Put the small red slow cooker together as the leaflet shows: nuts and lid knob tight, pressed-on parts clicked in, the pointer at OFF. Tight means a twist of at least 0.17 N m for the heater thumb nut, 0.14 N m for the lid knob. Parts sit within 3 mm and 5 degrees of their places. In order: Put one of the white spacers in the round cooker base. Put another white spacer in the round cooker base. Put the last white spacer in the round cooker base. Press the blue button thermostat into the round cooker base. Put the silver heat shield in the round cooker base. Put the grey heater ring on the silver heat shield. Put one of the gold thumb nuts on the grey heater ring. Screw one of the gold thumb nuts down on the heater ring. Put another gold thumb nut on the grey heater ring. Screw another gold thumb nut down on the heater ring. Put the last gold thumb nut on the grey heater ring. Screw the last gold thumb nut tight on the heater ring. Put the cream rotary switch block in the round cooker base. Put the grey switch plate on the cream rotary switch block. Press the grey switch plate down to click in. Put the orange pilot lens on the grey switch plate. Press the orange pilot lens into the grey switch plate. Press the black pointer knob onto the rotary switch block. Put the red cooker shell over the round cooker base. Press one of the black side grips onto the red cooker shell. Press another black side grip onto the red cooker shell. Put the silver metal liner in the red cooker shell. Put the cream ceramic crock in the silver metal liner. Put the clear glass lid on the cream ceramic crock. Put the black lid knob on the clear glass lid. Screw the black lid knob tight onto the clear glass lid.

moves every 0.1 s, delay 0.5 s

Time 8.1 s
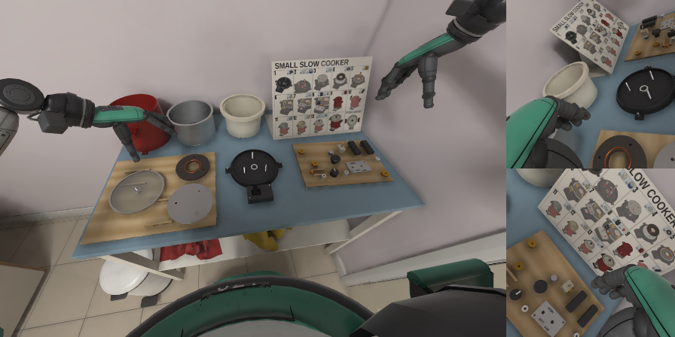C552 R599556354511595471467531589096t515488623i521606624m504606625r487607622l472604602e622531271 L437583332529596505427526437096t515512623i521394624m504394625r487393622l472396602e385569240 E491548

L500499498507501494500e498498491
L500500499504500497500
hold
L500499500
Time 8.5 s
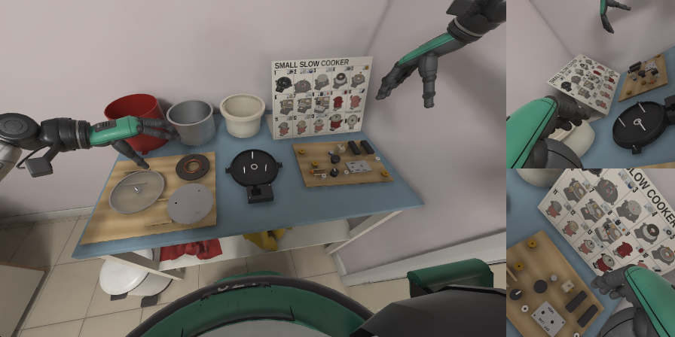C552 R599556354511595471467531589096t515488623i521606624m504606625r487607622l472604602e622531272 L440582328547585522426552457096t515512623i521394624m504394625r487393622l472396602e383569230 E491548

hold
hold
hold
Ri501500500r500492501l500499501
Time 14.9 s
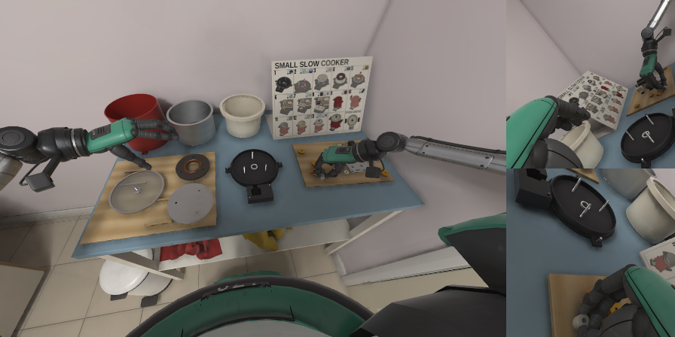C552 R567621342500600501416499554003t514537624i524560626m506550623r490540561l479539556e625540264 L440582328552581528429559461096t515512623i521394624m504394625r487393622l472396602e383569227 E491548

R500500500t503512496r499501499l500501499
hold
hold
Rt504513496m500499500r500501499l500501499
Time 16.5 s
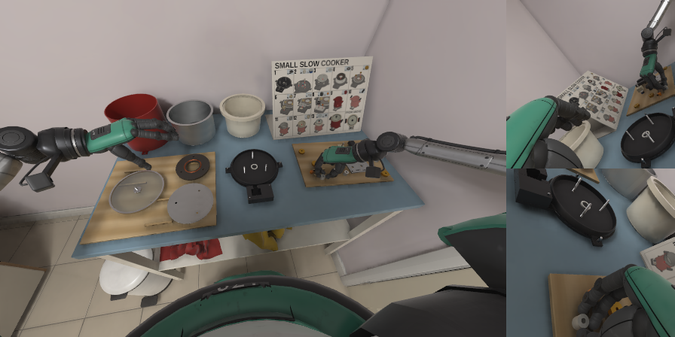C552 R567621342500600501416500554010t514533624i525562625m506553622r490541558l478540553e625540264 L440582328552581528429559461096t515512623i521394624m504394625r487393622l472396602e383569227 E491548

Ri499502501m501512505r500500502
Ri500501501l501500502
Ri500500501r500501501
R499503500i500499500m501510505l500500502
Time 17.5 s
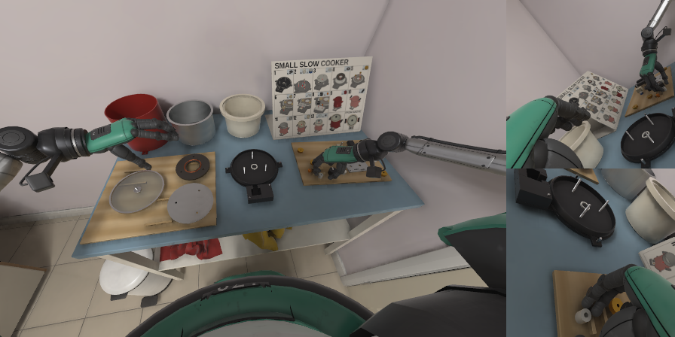C551 R567620342500600501416499554030t515526624i523572626m507569624r490540566l478539559e625539263 L440582328552581528429559462096t515512623i521394624m504394625r487393622l472396602e383569227 E491548

R498485502500485500500m500491497
R498488502500483501500m500491497
R498490502500482501500m500494498
R498492502499482500500
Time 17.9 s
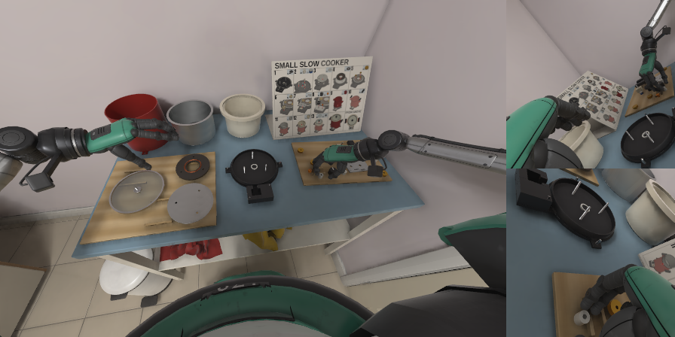C552 R567618341500600501415499552032t515526624i524568626m506578629r490540566l478539560e625539263 L440582328552581528429559461096t515512623i521394624m504394625r487393622l472396602e383569227 E491548

R498491503499482500500
R498491503500482500500
R498491502500482500500
R498491502500482500500
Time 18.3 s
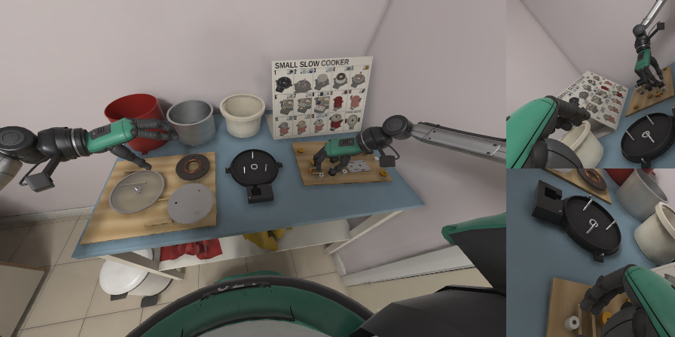C552 R566612342500600501405499532028t515526624i524568626m506570626r490540566l478539560e624540266 L440582328552581528429559461096t515512623i521394624m504394625r487393622l472396602e383569227 E491548

R498492502500483500500
R498492502500484500500
R499492502499485499500
R499494501499488499500
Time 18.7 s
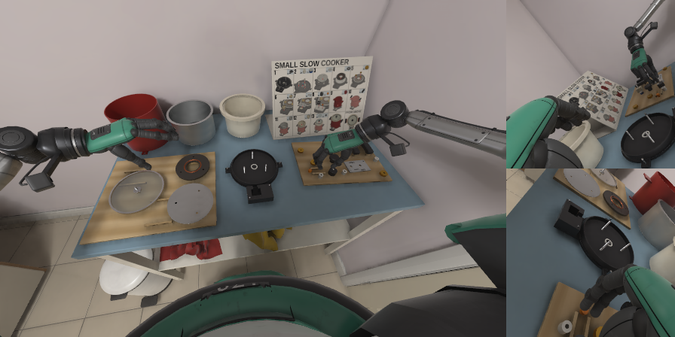C552 R566609343499600501400499505027t515526624i524568626m506568626r490540566l478539560e621543271 L440582328552581528429559461096t515512623i521394624m504394625r487393622l472396602e383569227 E491548

R499497501500492500500
R500498500500496500500
R500499500
hold
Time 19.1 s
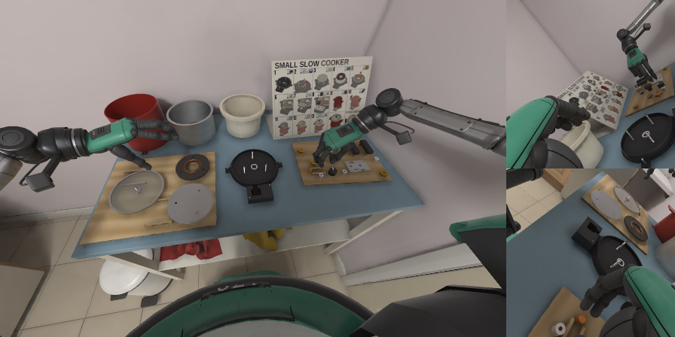C552 R565605344499600501402499480027t515526624i524568626m506568626r490540566l478539560e618545277 L440582328552581528429559461096t515512623i521394624m504394625r487393622l472396602e383569227 E491548

hold
R500500500500504500500
R500500500500509500500
R501500499500514500500
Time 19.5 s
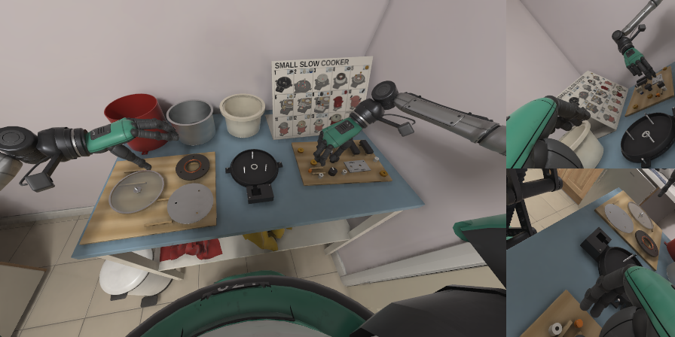C552 R564604344500600500405500470027t515526624i524568626m506568626r490540566l478539560e616545279 L440582328552581528429559461096t515512623i521394624m504394625r487393622l472396602e383569227 E491548

R502500499500518500500
R502499500501523500500
R502499500501527500500
R502500499500529500500
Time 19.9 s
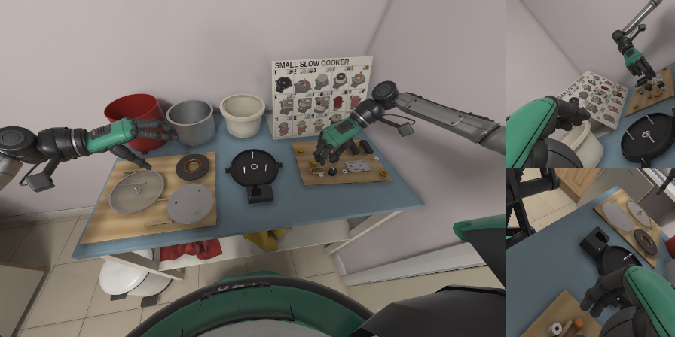C552 R564604344500600500403500476027t515526624i524568626m506568626r490540566l478539560e617545278 L440582328552581528429559461096t515512623i521394624m504394625r487393622l472396602e383569227 E491548

R502500499500530500500
R502500499500531500500
R501499499501531500500
R501499499501531500500
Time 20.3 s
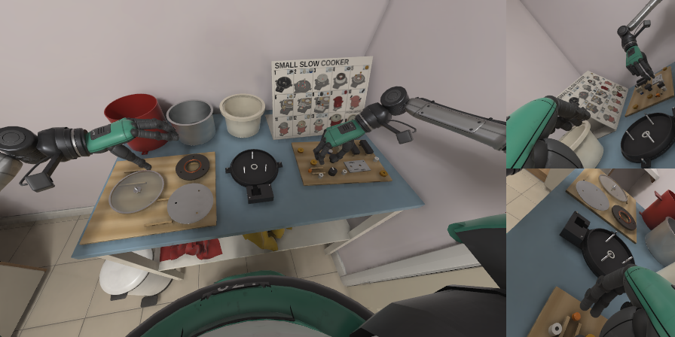C552 R565604344500600501400500509027t515526624i524568626m506568626r490540566l478539560e622542270 L440582328552581528429559461096t515512623i521394624m504394625r487393622l472396602e383569227 E491548

R502500499500531501500
R502500500500531501500
R502500500500531500500
R501499500500530500500
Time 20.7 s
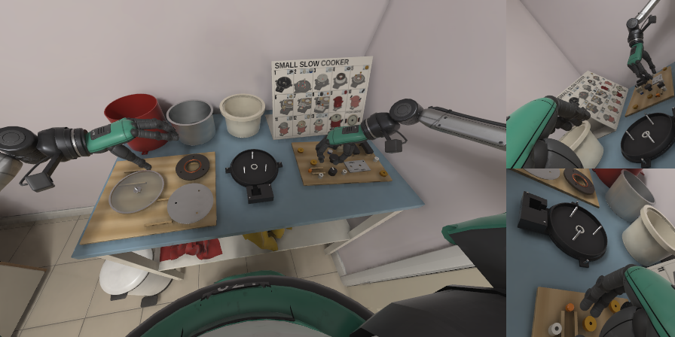C552 R566604344500600500415500552027t515526624i524568626m506568626r490540566l478539560e625537262 L440582328552581528429559461096t515512623i521394624m504394625r487393622l472396602e383569227 E491548

R501499500500527500500
R502499500500523499500
R501500501500518499500
R500500501501513500500
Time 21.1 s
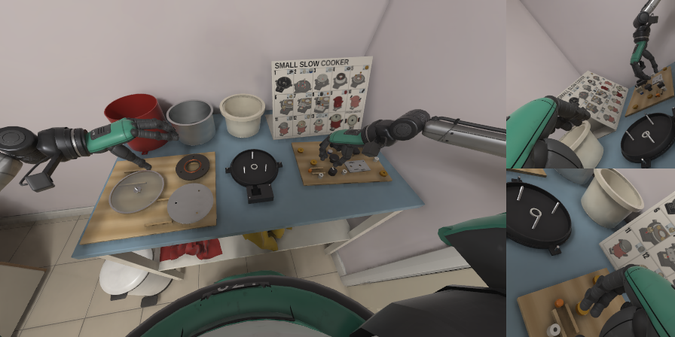C552 R567604344500600500447500585027t515526624i524568626m506568626r490540566l478539560e627533257 L440582328552581528429559461096t515512623i521394624m504394625r487393622l472396602e383569227 E491548

R501500500501509500500
R501500499500505500500
hold
R500499500
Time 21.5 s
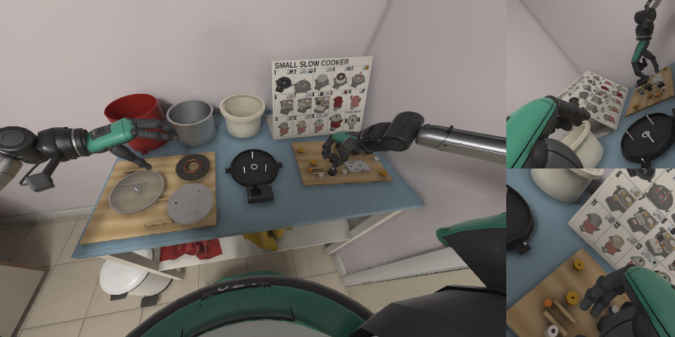C552 R568604344500600500478500598027t515526624i524568626m506568626r490540566l478539560e627534258 L440582328552581528429559461096t515512623i521394624m504394625r487393622l472396602e383569227 E491548

hold
R500500500500499500500
R500500500500496500500
R499500500500491500500
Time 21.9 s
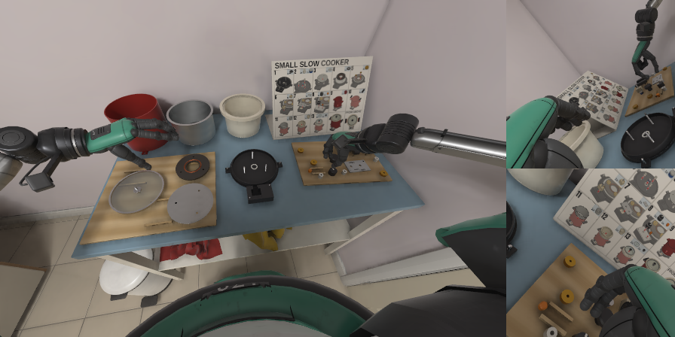C552 R568604344500600501487499599027t515526624i524568626m506568626r490540566l478539560e627534258 L440582328552581528429559461096t515512623i521394624m504394625r487393622l472396602e383569227 E491548

R499500500500486500500
R498500500500482500500
R497499500500477500500
R497499500500473500500
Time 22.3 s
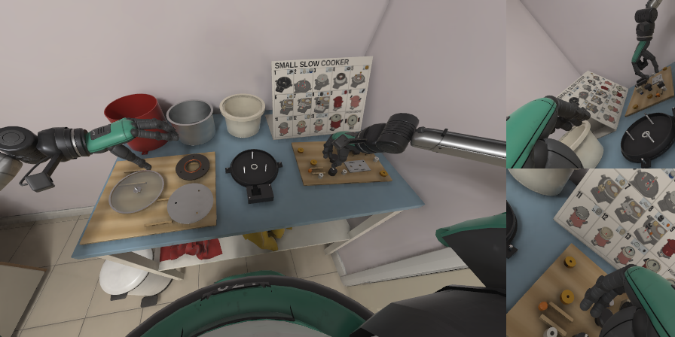C552 R568604344500600501484499599027t515526624i524568626m506568626r490540566l478539560e627534258 L440582328552581528429559461096t515512623i521394624m504394625r487393622l472396602e383569227 E491548

R497499501500470500500
R497499501500469500500
R497499501500469501500
R496500501500468501500
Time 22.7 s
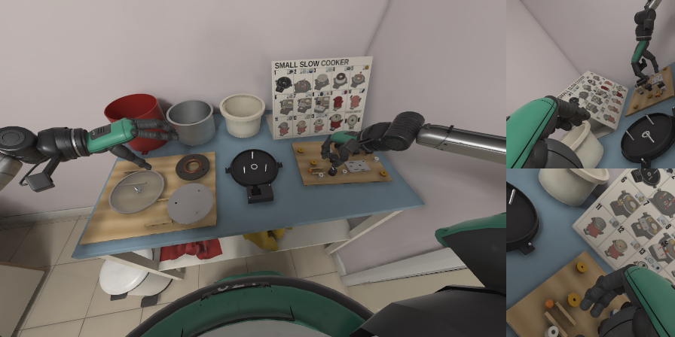C552 R567604344500600501459499591027t515526624i524568626m506568626r490540566l478539560e627533257 L440582328552581528429559461096t515512623i521394624m504394625r487393622l472396602e383569227 E491548

R496500501500468500500
R497499500500468500500e493509519
R497499500500468500500
R497499501500469500500
